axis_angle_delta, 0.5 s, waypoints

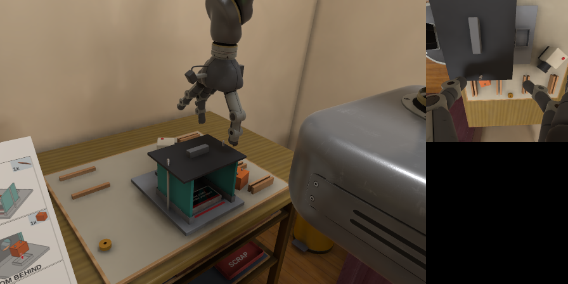R 562 -89 195, 3 1 -100, 100 -1 3, 110, tips 0 -71 177, 30 125 157, 0 62 178, -30 125 157. Base. Camera 19 363 504, 69 -57 -45, -61 -79 7

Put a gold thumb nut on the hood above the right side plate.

position: 3.3 -6.8 -0.7; rotation: -0.03 -0.01 -1.00 20.2; gripper: 7.4; thumb: 0.0 1.6 0.0; index: 0.0 0.0 0.0; middle: 0.0 -2.2 -1.0; ring: 0.0 0.0 0.0
base: 0.0 0.0 0.0
